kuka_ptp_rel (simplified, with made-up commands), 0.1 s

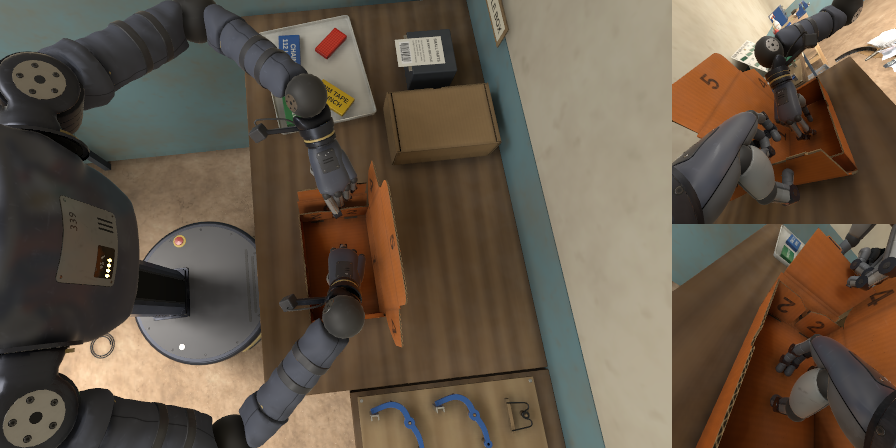R joints 37 25 -43 96 64 -78 -36, 495 -49 17, 1 -1 -100, 17 99 -1, 32, tips 12 19 124, 23 65 124, 6 68 124, -10 41 60, -21 40 55. L joints 56 48 -59 108 91 -56 -27, 492 84 128, 6 -20 -98, -26 94 -21, 27, tips 16 -18 106, 16 -76 107, 6 -44 75, -10 -40 66, -22 -39 59. Torso joints 685. Base. Camera 474 -149 902, 3 23 -97, 99 -12 0

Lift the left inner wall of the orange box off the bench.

R: PTP_REL {A1 0.00, A2 -0.01, A3 -0.02, A4 0.05, A5 -0.03, A6 -0.01, A7 0.05}
R: GRIP(16.3)
R: SET_ring({ring_x -0.9, ring_y 0.7, ring_z -2.5})
L: PTP_REL {A1 0.70, A2 -1.88, A3 -0.87, A4 0.22, A5 -2.69, A6 -0.31, A7 3.00}
L: GRIP(26.9)
